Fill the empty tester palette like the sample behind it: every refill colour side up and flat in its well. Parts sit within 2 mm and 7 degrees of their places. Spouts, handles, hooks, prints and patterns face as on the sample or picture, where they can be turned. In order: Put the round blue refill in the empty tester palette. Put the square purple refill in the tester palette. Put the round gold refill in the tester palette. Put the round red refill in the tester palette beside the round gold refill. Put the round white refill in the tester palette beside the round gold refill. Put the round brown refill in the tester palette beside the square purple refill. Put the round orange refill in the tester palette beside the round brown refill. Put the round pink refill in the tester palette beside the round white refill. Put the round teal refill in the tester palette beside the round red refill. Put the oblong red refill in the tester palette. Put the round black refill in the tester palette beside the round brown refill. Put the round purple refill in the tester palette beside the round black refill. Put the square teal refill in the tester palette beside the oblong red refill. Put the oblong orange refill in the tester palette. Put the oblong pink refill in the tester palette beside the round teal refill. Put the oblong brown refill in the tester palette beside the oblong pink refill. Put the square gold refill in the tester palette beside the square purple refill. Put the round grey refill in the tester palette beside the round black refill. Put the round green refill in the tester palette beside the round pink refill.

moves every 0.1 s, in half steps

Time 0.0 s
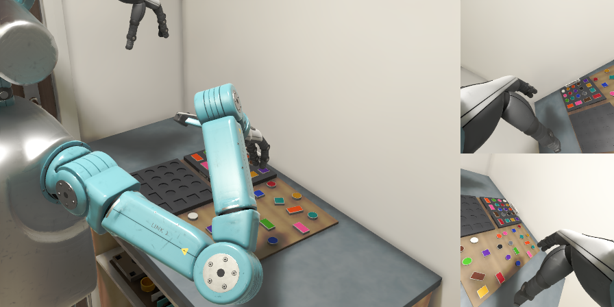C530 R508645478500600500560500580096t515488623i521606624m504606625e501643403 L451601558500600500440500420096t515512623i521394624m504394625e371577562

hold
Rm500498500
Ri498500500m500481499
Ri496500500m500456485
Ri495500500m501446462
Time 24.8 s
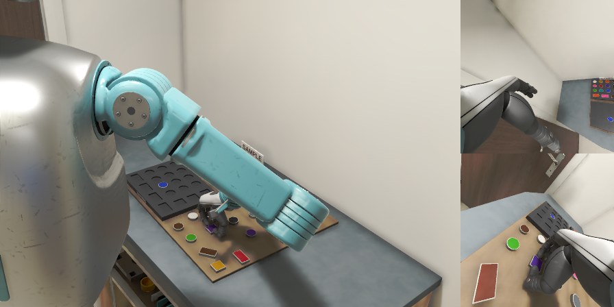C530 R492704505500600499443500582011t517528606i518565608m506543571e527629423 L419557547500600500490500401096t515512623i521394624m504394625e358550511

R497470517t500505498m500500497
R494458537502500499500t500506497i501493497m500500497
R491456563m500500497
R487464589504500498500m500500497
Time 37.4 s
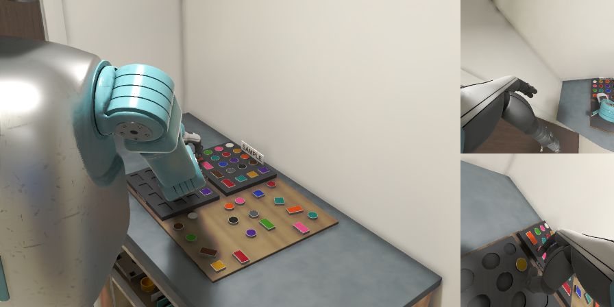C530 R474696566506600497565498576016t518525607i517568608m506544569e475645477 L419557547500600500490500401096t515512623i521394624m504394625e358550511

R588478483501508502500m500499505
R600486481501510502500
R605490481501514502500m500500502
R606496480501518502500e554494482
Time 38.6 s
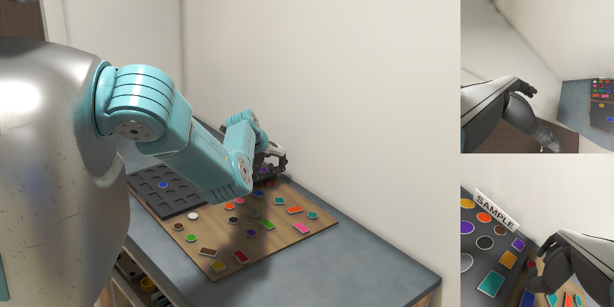C530 R531698555500600500586500551016t518525607i517568608m506544574e499642470 L419557547500600500490500401096t515512623i521394624m504394625e358550511

R516518496
R506510499500502500500
hold
R498500501
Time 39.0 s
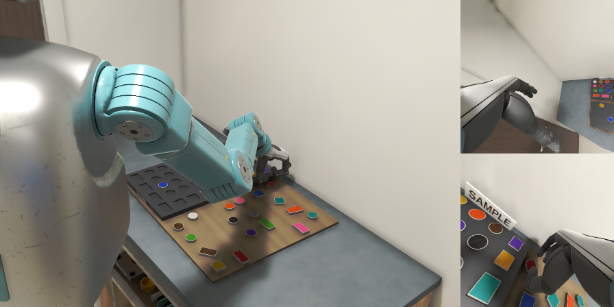C530 R532700555500600500587500549016t518525607i517568608m506544574e499642470 L419557547500600500490500401096t515512623i521394624m504394625e358550511

hold
hold
hold
R500508500
R498514501
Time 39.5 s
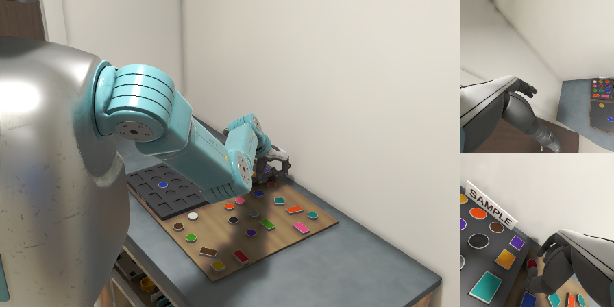C530 R532701555500600500587500549016t518525607i517568608m506544574e498642470 L419557547500600500490500401096t515512623i521394624m504394625e358550511

R498518501
R498518501
R500514500
R500508500
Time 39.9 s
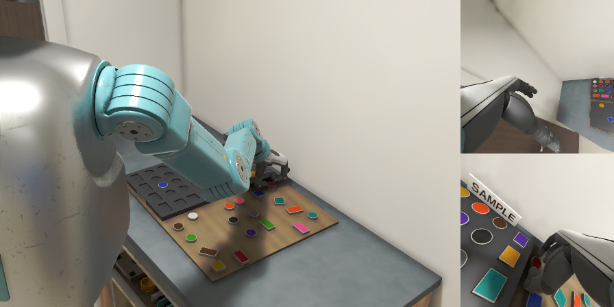C530 R532704555500600500587500549016t518525607i517568608m506544574e497642471 L419557547500600500490500401096t515512623i521394624m504394625e358550511

hold
hold
R502500499
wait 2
Rt500505500i500495500
hold
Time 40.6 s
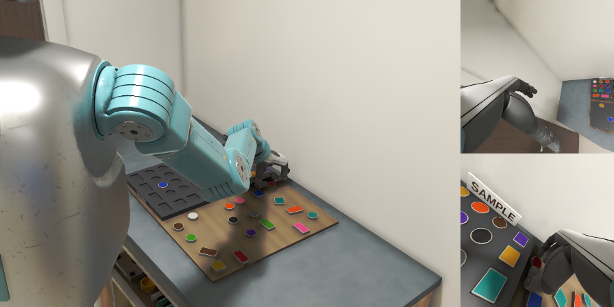C530 R532704555500600500587500549012t518528607i517566608m506544574e497642471 L419557547500600500490500401096t515512623i521394624m504394625e358550511

Ri500495500
Rt500499499i500499499
Rt500500498i501497498m500500499
Rt500503498i501495498m500500497
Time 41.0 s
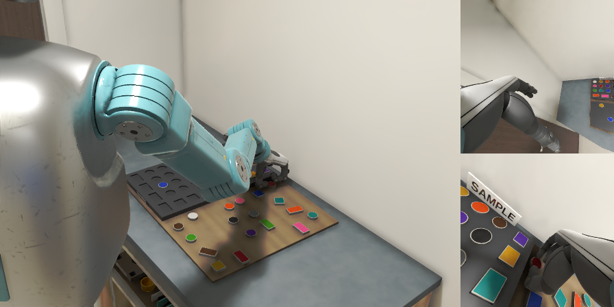C530 R532704555500600500587500549012t517527606i518564608m506544574e497642471 L419557547500600500490500401096t515512623i521394624m504394625e358550511

Rt500505498i501495498
Rm500500497
R500494500t500506498i501493498m500500497
R500484500m500500497
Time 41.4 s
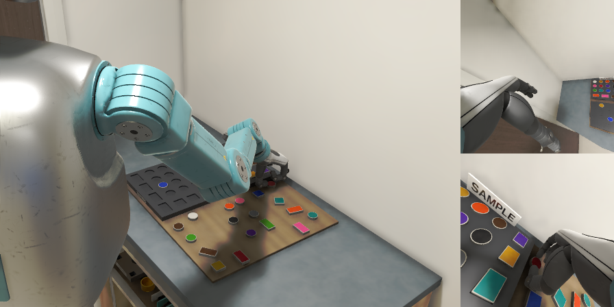C530 R532704555500600500587500549011t518528607i518564608m506544570e497642471 L419557547500600500490500401096t515512623i521394624m504394625e358550511

R489470501i501493497m500500497
R470458504500498500500
R443458506500494500500m500500497
R412466508499490498500e481512494
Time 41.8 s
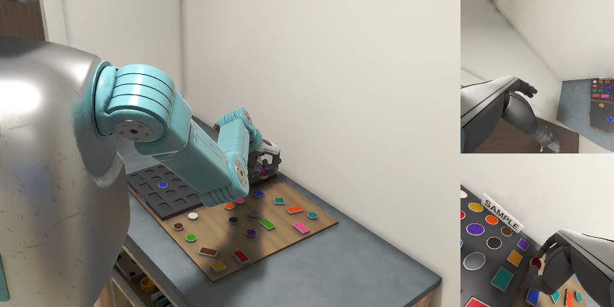C530 R524695555500600500586500552011t518528607i518564608m507544566e497643469 L419557547500600500490500401096t515512623i521394624m504394625e358550511

R391476510496484497500m500500497
R383486512496478497500
R381492513496472497500
R381496513496468496500m500501498
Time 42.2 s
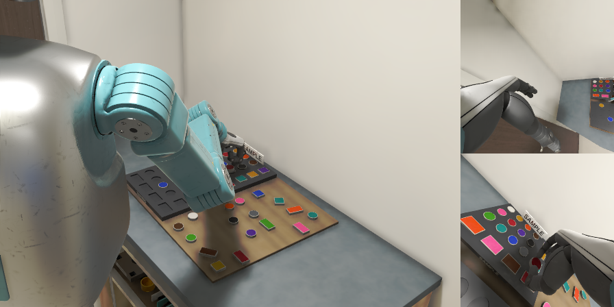C530 R499692558503600498576499565011t518528607i518564608m507544564e490646469 L419557547500600500490500401096t515512623i521394624m504394625e358550511

R382500510496464496500
R382504510496464496500
R385508511497464495500e470502511
R392512512498468496500e483494520
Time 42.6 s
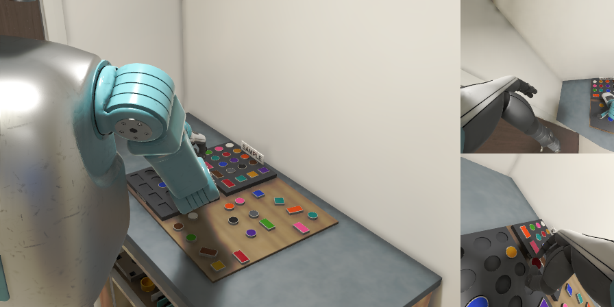C530 R475694560508600497556498583011t518528607i518564608m507545562e482648471 L419557547500600500490500401096t515512623i521394624m504394625e358550511

R409516510497474499500e483492520
R428518507497480499500e476496514
R446518505497484499500
R467518501499490498500
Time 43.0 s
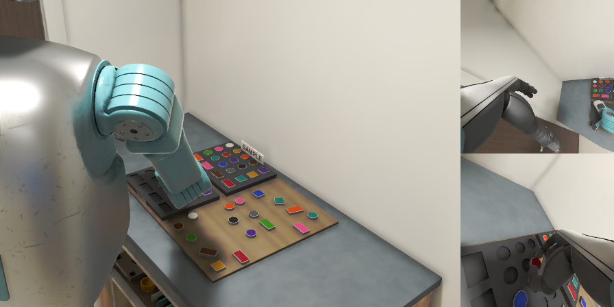C530 R461697561510599496544499590011t518528607i518564608m507545562e478647474 L419557547500600500490500401096t515512623i521394624m504394625e358550511

R485514501500494500500
hold
hold
hold
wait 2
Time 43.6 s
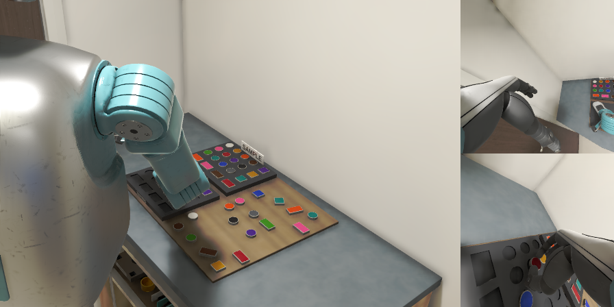C530 R460698561510599497543499590011t518528607i518564608m507545562e477647474 L419557547500600500490500401096t515512623i521394624m504394625e358550511

R502504499
R504508500
R503508501
R500506500
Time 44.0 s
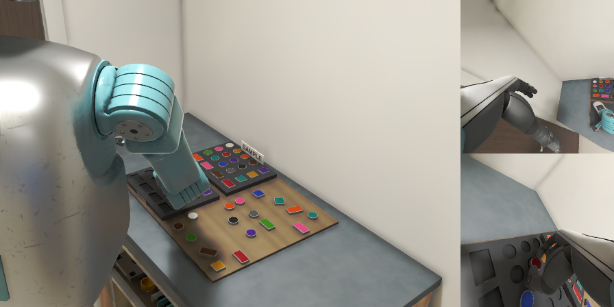C530 R461700561510599497543499590011t518528607i518564608m507545562e477647474 L419557547500600500490500401096t515512623i521394624m504394625e358550511

hold
R497504499
R496504502
R498506501
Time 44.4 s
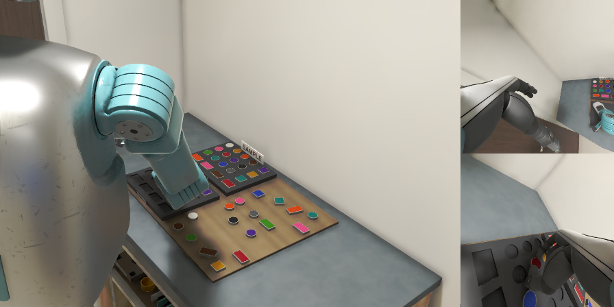C530 R460701561510599497543499590011t518528607i518564608m507545562e476647474 L419557547500600500490500401096t515512623i521394624m504394625e358550511

hold
hold
R500502500
hold
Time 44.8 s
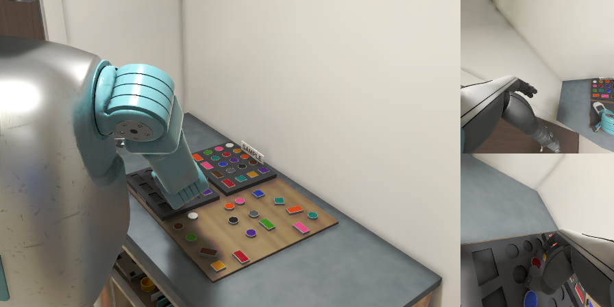C530 R460701561510599497543499590011t518528607i518564608m507545562e476647474 L419557547500600500490500401096t515512623i521394624m504394625e358550511

hold
R500500500
hold
hold
R500500500501500502500t500503499i500497499
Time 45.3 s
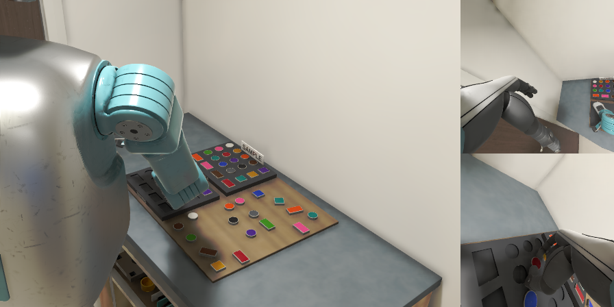C530 R460701561510599497543499590011t518528607i518564608m507545562e476647474 L419557547500600500490500401096t515512623i521394624m504394625e358550511

R500500500502500504500t499500500i500499500
R502500499503500505500t500499500i500501500
R502496499503500505500t500498500i500502500
R501490497t500497500i500503500
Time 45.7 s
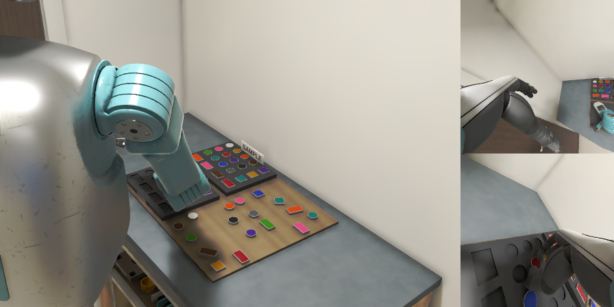C530 R460701561507600498543499590013t517527607i517565609m507545562e477648473 L419557547500600500490500401096t515512623i521394624m504394625e358550511

R502482495t500497500i500505500m500499505
R508474480500504500500t500498499m500499506
R516468465501510502500i500502499m500500506
R527472442501520502500m500500506
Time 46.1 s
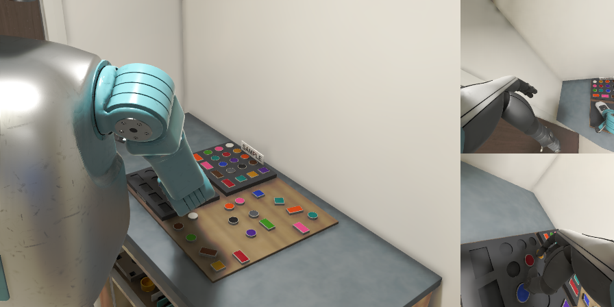C530 R462696557506600499546498589017t517524606i517569608m507544568e480649469 L419557547500600500490500401096t515512623i521394624m504394625e358550511

R534478425501530502500m500500506
R538486414501536502500
R539494409501540502500e520520436
R543502407501540502500
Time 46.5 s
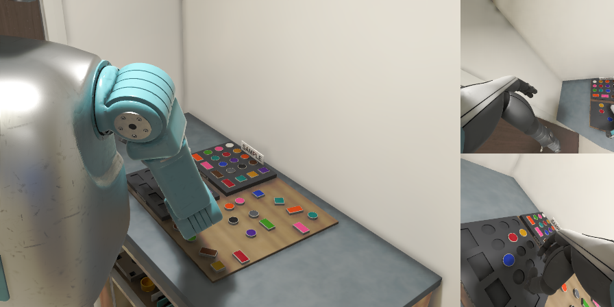C530 R469692540504600499565498576017t517524606i517569608m507544574e484654457 L419557547500600500490500401096t515512623i521394624m504394625e358550511

R541508408501540502500
R537514417501540502500
R531520428501540502500
R524524445501540502500
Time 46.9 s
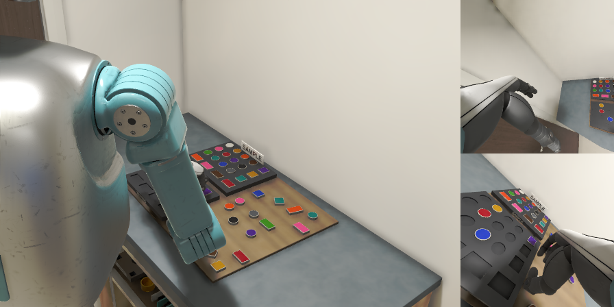C530 R477695523501600500584499554017t517524606i517569608m507544574e486657443 L419557546500600500490500401096t515512623i521394624m504394625e358550511

R518524460501538502500
R510522475498530501500
R504518487498520501500
R500510496
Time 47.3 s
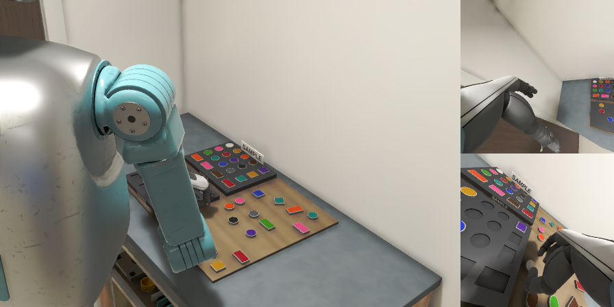C530 R479699517500600500594500534017t517524606i517569608m507544574e481658440 L419557547500600500490500401096t515512623i521394624m504394625e358550511

hold
hold
R501500502
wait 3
R500506500
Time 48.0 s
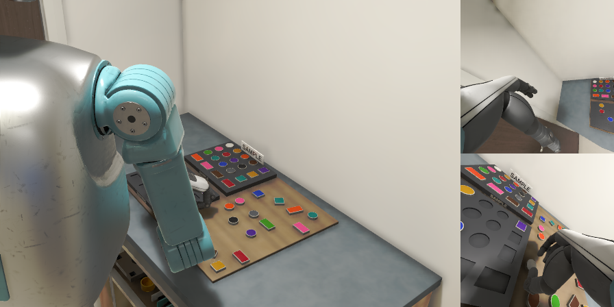C530 R480700517500600500594500534017t517524606i517569608m507544574e481658440 L419557547500600500490500401096t515512623i521394624m504394625e358550511

R500514500
R500520500
R500520500e504500500
R500514500
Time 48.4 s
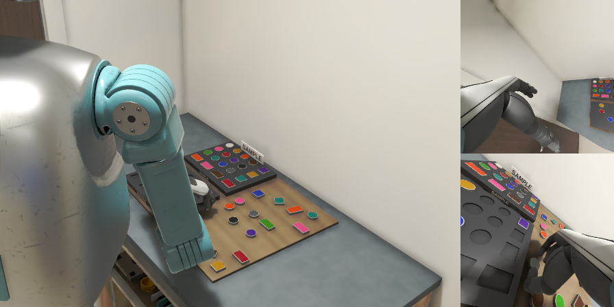C530 R480703517500600499594500534017t517524606i517569608m507544574e481659440 L419557547500600500490500401096t515512623i521394624m504394625e358550511

R500508500
hold
hold
hold
Rt500505500i500495500
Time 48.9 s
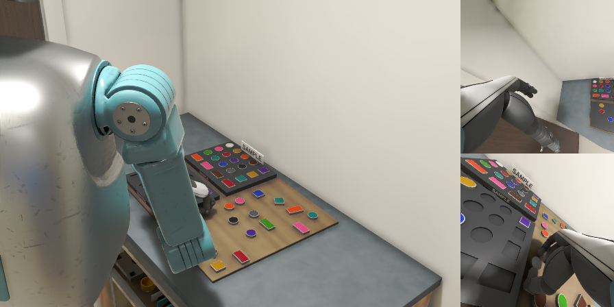C530 R479704517500600500594500534017t517524606i517569608m507544574e481659440 L419557547500600500490500401096t515512623i521394624m504394625e358550511

hold
Ri500495500
Rt500502500i500495500
Rt500498499i500499499
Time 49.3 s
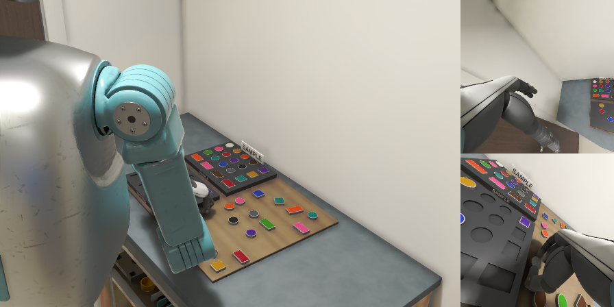C530 R479704517500600500594500534011t517528607i517564608m507544574e481659440 L419557547500600500490500401096t515512623i521394624m504394625e358550511

Rt500501498i500497498m500500498
Rt501504498i501496498m500500497
Rm500500497
R500496500t500506498i501494498m500500497
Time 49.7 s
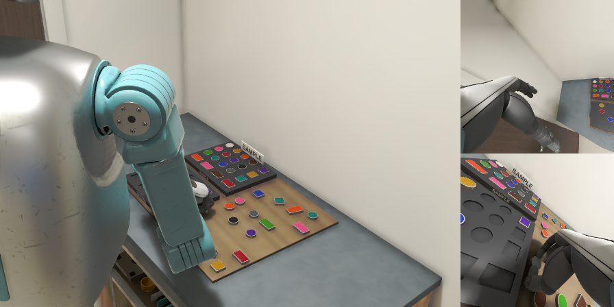C530 R479704517500600500594500534011t518528606i518564607m507544572e481659440 L419557547500600500490500401096t515512623i521394624m504394625e358550511

R499488503m500500497
R497474513m500500497
R493462526m500500497
R488458547500496500500
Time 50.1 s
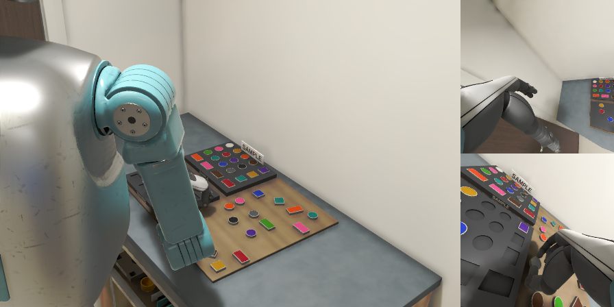C530 R479699519500600500594500534011t518528607i518564608m507544567e481658442 L419557546500600500490500401096t515512623i521394624m504394625e358550511

R481460570499492498500m500500497
R474468587498486496500
R472474597498482496500m500500497
R471482599496476497500e485470586
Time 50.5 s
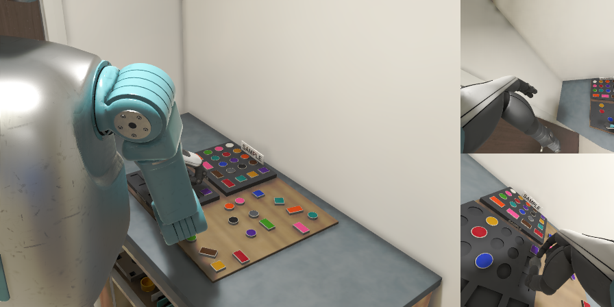C530 R475693533502600499591499540011t518528607i518564608m507544565e476655458 L419557547500600500490500401096t515512623i521394624m504394625e358550511

R471490602496472497500e487464585
R471498604496470497500
R471504602496468497500
R471508595496468497500
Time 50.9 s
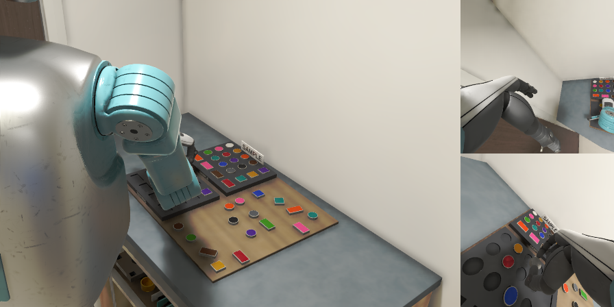C530 R468692557505600495580499560011t518528607i518564608m507544563e472647476 L419557547500600500490500401096t515512623i521394624m504394625e358550511

R474514587496470497500
R478520572498476496500
R483524555499482498500
R489526537500486500500e484464535
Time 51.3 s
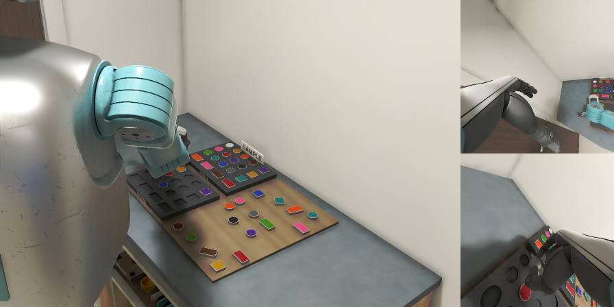C530 R464695573509599494568499573011t518528607i518564608m507544563e465636488 L419557547500600500490500401096t515512623i521394624m504394625e358550511

R496522518500490500500e495476521
R499516507e500490509
Re501498502
hold
